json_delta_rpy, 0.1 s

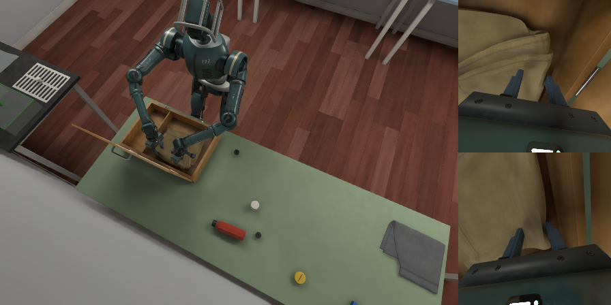R 596 -59 861, 18 13 -98, 98 -4 17, 46. L 603 93 859, 16 -15 -98, 99 -2 16, 46. Base. Camera 943 640 2235, -35 -20 -91, -45 89 -1

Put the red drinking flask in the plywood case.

{"right": {"position": {"x": -3.5, "y": -1.1, "z": 11.4}, "rotation": {"roll": -0.3, "pitch": -1.1, "yaw": 0.0}, "grip": 0.46}, "left": {"position": {"x": -2.1, "y": 0.0, "z": 12.4}, "rotation": {"roll": -0.2, "pitch": -1.1, "yaw": 0.4}, "grip": 0.45}}
